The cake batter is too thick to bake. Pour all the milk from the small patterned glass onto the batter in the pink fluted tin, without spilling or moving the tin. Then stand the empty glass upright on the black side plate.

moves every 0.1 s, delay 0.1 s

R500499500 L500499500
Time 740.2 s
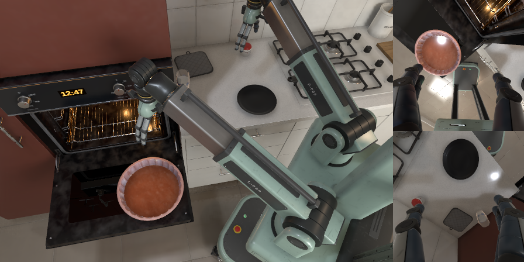C557 R554679483500600500443500418126t500425646i512574647m488574647e566629463 L464686375500600500557500582126t500575645i512426647m488426647e483634362

R498501500500501501500
R496504501499503502500
R493510502497506503500
R491517503493510503500
R488523504490514504500
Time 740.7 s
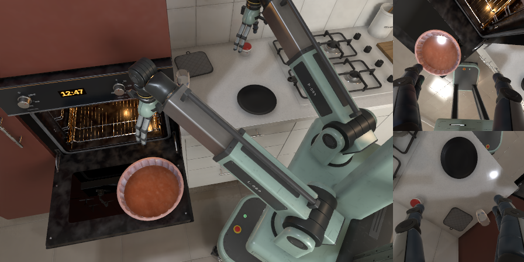C557 R553681483498600499441498420126t500425646i512574647m488574647e566630464 L464686375500600500557500582126t500575645i512426647m488426647e483634362

R486527504487517505500
R485527505486518505500
R484525505485518505500
R484523505485517505500
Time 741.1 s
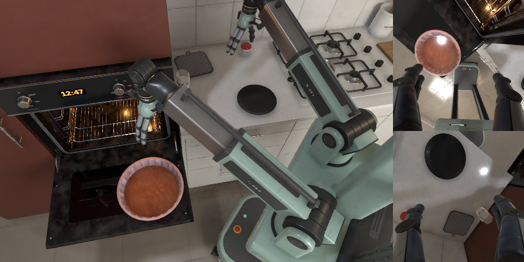C557 R548690484491599485427484434126t500425646i512574647m488574647e565638473 L464686375500600500557500582126t500575645i512426647m488426647e483634362

R484522505485517505500
R485521506484517504500
R485520506484517504500
R485519506483516503500
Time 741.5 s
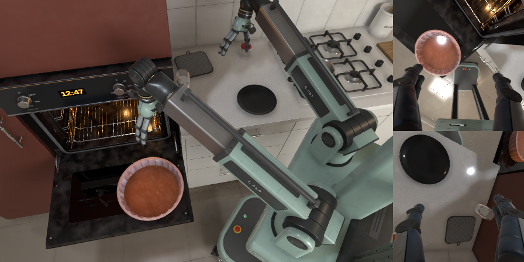C557 R542698486481594470416469455126t500425646i512574647m488574647e564647483 L464686375500600500557500582126t500575645i512426647m488426647e483634362

R486518505483516503500
R487518504483516503500
R488517503482516503500
R488517504482515503500
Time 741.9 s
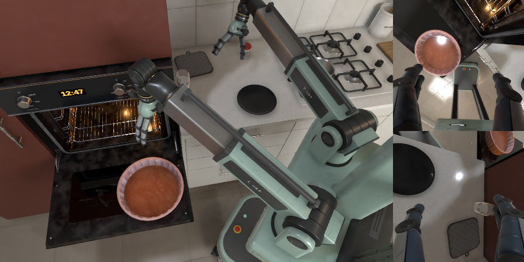C557 R536705488471585456411459480126t500425646i512574647m488574647e565657492 L464686375500600500557500582126t500575645i512426647m488426647e483634362

R487518504482515502500
R487519504483515502500
R486519504483516503500
R487519504483516503500
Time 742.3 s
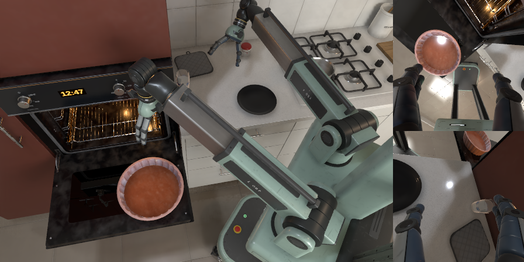C557 R531711489459573445411455507126t500425646i512574647m488574647e566669499 L464686375500600500557500582126t500575645i512426647m488426647e483634362

R487519504483516503500t500501500i500499500m500499500
R486520503483516503500t500512500i500488500m500488500
R486520502483517503500t500506502i500496501m500496501
R486520502484517503500t500515504i500489503m500489503
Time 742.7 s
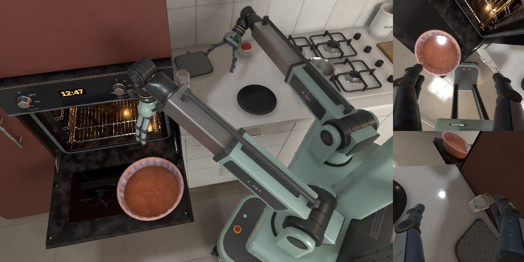C557 R526718490445559440417456533126t500428646i512571647m488571647e569682503 L464686375500600500557500582126t500575645i512426647m488426647e483634362

R486519502484517503500t500501499i500497499m500497499
R486519502484517503500t500500498i500498499m500498499
R485519502483517503500t500496497i500501498m500501498
R485519502483517503500t500501499i500500499m500500499
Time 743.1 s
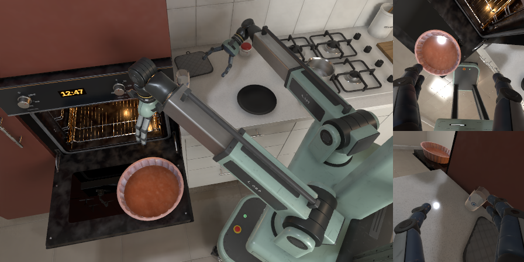C557 R521725491431544443428463558109t500436647i512562648m488562648e572695503 L464686375500600500557500582126t500575645i512426647m488426647e483634362

R485519502484516503500t500509502i500493501m500493501
R486519501484516503500t500521502i500483502m500483502
R485519501484517502500t500505500i500497500m500497500
R485518501483517503500t500494498i500504499m500504499
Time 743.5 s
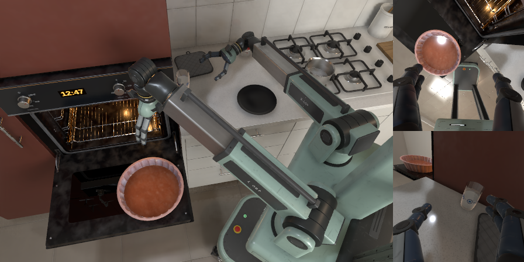C557 R515732492419531450443475578098t500443647i512558648m488558648e573708500 L464686375500600500557500582126t500575645i512426647m488426647e483634362

R485518502484517503500
R487517502485515503500
R488515501487513502500
R491511501490510501500
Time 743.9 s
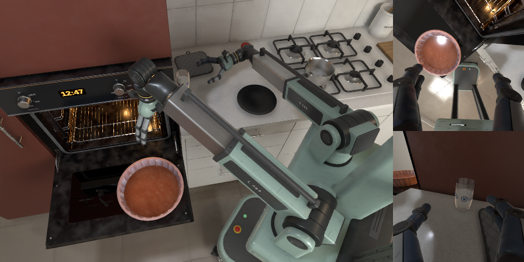C557 R509739493409519463461490591106t500437646i512561647m488561647e574720494 L464686375500600500557500582126t500575645i512426647m488426647e483634362

R494508500493507501500
R496504500496504501500
hold
hold
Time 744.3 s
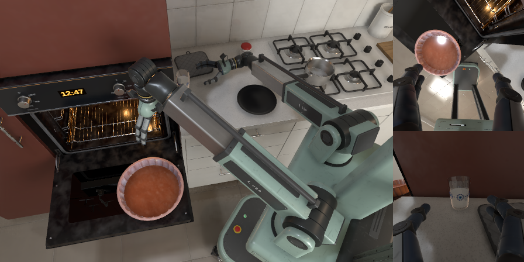C557 R507742494406514470470500595107t500437646i512561647m488561647e574725490 L464686375500600500557500582126t500575645i512426647m488426647e483634362

hold
hold
hold
R500498499
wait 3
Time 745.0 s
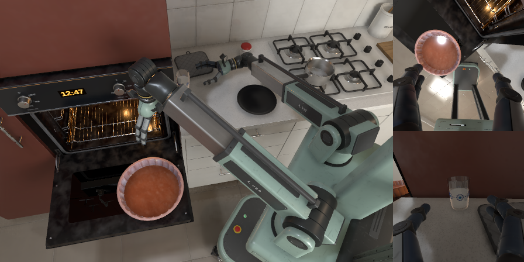C557 R507742494405514471470500595107t500437646i512561647m488561647e573726490 L464686375500600500557500582126t500575645i512426647m488426647e483634362

R496500498t500503500
R491501497t500505500i500496500m500496500
R482504494t500508501i500496501m500496501
R473507492t500504500i500497500m500497500
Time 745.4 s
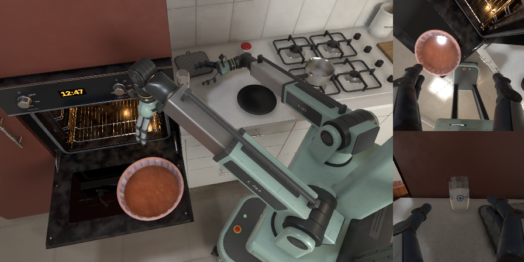C557 R505742493405514470470500595102t500440646i512560647m488560647e572726489 L464686375500600500557500582126t500575645i512426647m488426647e483634362

R466508490i500496500m500496500
R463508488
R465507489t500501499i500497499m500497499
R469505490t500502500i500496500m500496500
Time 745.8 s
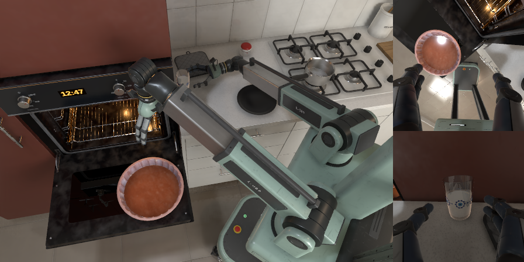C557 R493745490406514470470500595095t500443646i512556647m488556647e563728487 L464686375500600500557500582126t500575645i512426647m488426647e483634362

R474503492t500503500i500496500m500496500
R479501493t500508500i500495500m500495500
R485500495t500503500
R491499497t500503500i500496500m500496500
